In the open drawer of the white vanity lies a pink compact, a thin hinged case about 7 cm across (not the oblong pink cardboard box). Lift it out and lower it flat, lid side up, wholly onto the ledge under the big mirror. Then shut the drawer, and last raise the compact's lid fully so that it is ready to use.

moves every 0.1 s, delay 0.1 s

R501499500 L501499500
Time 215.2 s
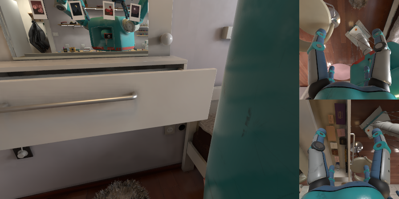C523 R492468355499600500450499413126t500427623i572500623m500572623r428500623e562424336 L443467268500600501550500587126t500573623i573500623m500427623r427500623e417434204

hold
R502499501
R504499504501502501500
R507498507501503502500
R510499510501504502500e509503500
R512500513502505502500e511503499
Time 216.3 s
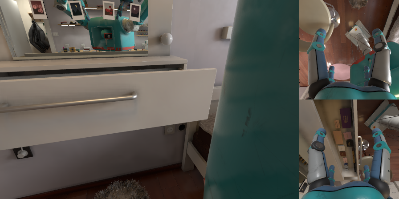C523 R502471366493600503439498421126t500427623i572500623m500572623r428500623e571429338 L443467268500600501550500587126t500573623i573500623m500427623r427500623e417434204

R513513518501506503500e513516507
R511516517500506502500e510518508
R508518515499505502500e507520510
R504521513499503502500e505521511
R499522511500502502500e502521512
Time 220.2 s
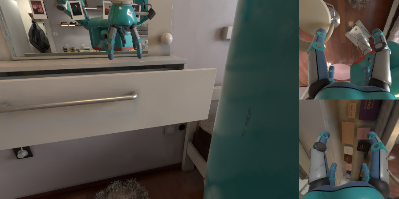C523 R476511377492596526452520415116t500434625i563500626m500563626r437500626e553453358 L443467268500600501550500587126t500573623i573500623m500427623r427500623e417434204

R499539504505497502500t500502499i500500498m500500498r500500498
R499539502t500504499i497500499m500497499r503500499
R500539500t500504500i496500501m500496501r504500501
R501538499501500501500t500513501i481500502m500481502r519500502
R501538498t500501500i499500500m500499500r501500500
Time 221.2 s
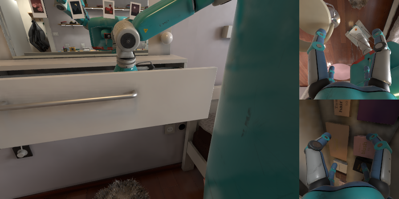C523 R476550378489594532454524414108t500438623i560500624m500560624r440500624e547466361 L443466268500600501550500587126t500573623i573500623m500427623r427500623e417433204

hold
hold
hold
R500499500
R500501500
R500503499
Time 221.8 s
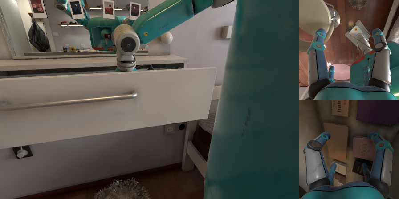C523 R476551378489594532454524414112t500437623i562500623m500562623r438500623e546468361 L443466268500600501550500587126t500573623i573500623m500427623r427500623e417433204

R500503499500499500500
R499503500
R500504500
R500504500
R500504500
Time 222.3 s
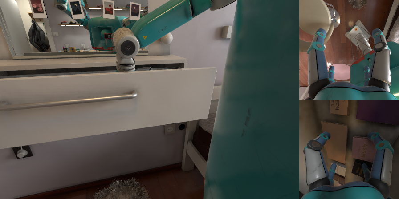C523 R475554378488594532455524414112t500437623i562500623m500562623r438500623e545469361 L443466268500600501550500587126t500573623i573500623m500427623r427500623e417433204

R501504499
R501503499
R501503499
R500504500
R500504500
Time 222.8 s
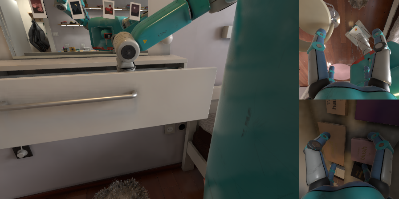C523 R475557378488594532455524414112t500437623i562500623m500562623r438500623e545470361 L443466268500600501550500587126t500573623i573500623m500427623r427500623e417433204

R501504500
R501503499
R501498499
hold
hold
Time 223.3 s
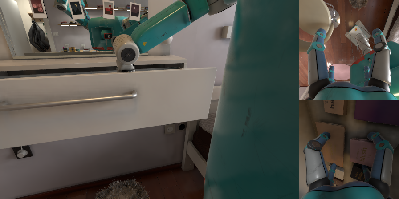C523 R475558378489594532455524414112t500437623i562500623m500562623r438500623e544471361 L443466268500600501550500587126t500573623i573500623m500427623r427500623e417433204

hold
hold
hold
R501500500t500503501i496500501m500497501r503500501
Rt500508501i490500502m500491502r509500502
R501500500t500508500i492500500m500493500r507500500
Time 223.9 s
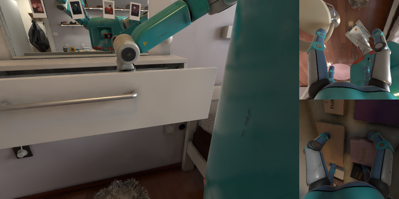C523 R475558378488594532455524414111t500438623i563500623m500562623r438500623e544471361 L443466268500600501550500587126t500573623i573500623m500427623r427500623e417433204

Rt500509499i489500499m500490499r510500499
Rt500507499i496500499m500496499r509500499
Rt500505500i504500500m500504500r503500500
Ri499500500m500499500
Rt500497501i490500501m500491501r506500500
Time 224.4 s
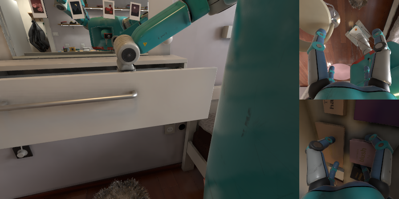C523 R475558378488594532455524414092t500450623i555500623m500555623r450500623e544471361 L443466268500600501550500587126t500573623i573500623m500427623r427500623e417433204

Rt500501500i482500500m500483500r514500499
Rt500506500i478500499m500479499r518500498
Rm500479499
hold
Rm500480499
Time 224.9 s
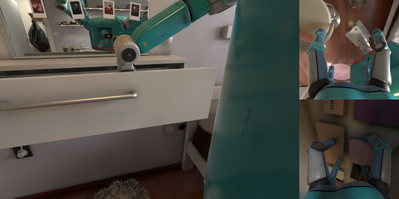C523 R475558378488594532455524414086t500454624i553500623m500554623r466500622e544471361 L443466268500600501550500587126t500573623i573500623m500427623r427500623e417433204

Rt500496500i493500500m500492500r486500502
Rt500498500i492500500m500491500
R500497500i491500500m500489500r488500501
R500490499i489500500m500487500
R500481499i488500499m500485499
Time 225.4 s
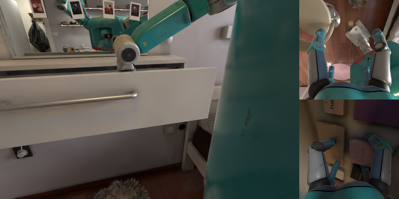C523 R475558378489594532455524414088t500453624i554500623m500555623r455500624e544471361 L443466268500600501550500587126t500573623i573500623m500427623r427500623e417433204

R501468499i486500499m500484499
R501456500i485500499m500483499
R501449500i483500500m500483499
R500447500i482500499m500482498
R500446499i480500499m500480499
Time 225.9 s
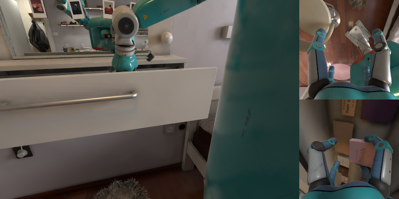C523 R475537378488594532455524414086t500454624i554500623m500553623r454500623e549463360 L443466268500600501550500587126t500573623i573500623m500427623r427500623e417433204

R500446500i479500499m500479499
R501446502i477500498m500479498e506481495
R502449508501501499500i476500498m500477498
R505461523i475500498m500476498
R508477538500502500500i474500498m500475498
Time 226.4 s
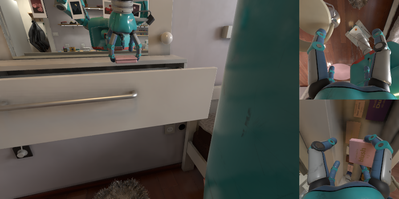C523 R475510381489594533455525414085t500454624i554500623m500553623r454500623e554454358 L443466268500600501550500587126t500573623i573500623m500427623r427500623e417433204

R509489548i472500497m500474497
R510497551500502500500i471500497m500473497
R510500552500503500500i470500497m500472497
R510500551i469500496m500471497
R509500549501502500500i468500496m500470496
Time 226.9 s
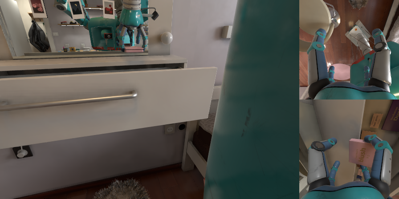C523 R480506404490594532452524416085t500454624i553500623m500553623r454500623e552455358 L443466268500600501550500587126t500573623i573500623m500427623r427500623e417433204

R508501545501502500500i467500495m500469496
R507506534501502500500i466500494m500468495
R505511522i465500494m500467495
R503514511i464500494m500466495
R502513504i463500493m500464494
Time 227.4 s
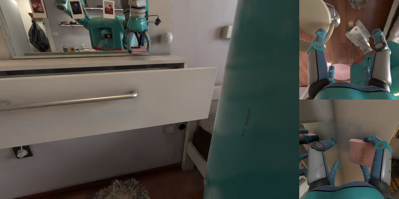C523 R483511426491594533449524417086t500454624i553500623m500553623r454500623e543459360 L443466268500600501550500587126t500573623i573500623m500427623r427500623e417433204

R501508501i462500493
Ri461500492m500462493
hold
Ri460500491m500460492
Ri459500491
R501500499i458500490m500458491
R501502499i457500490
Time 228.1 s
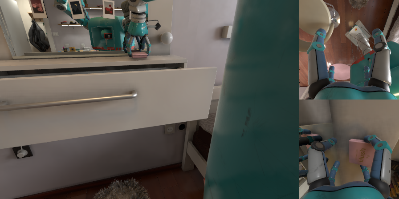C523 R483514426491594533449524417086t500454624i552500623m500553623r454500623e543461360 L443466268500600501550500587126t500573623i573500623m500427623r427500623e417433204

R501503500m500457490
R500503500
R500503499
R501503499
R501498499m500457490
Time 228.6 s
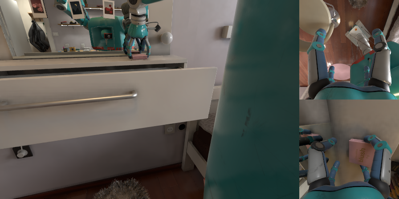C523 R483516427491594533449524418086t500454624i552500623m500553623r454500623e543462360 L443466268500600501550500587126t500573623i573500623m500427623r427500623e417433204

hold
hold
hold
hold
hold
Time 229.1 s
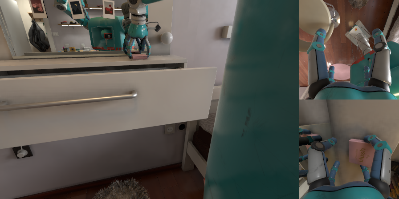C523 R483516426491594533449524417086t500454624i552500623m500553623r454500623e543462360 L443466268500600501550500587126t500573623i573500623m500427623r427500623e417433204

Rt500490500i465500495m500464495r490500500
Rt500485500i470500499m500470499r485500500
Rt500487499i472500499m500471499
Ri473500499m500473499
Ri474500499m500474499
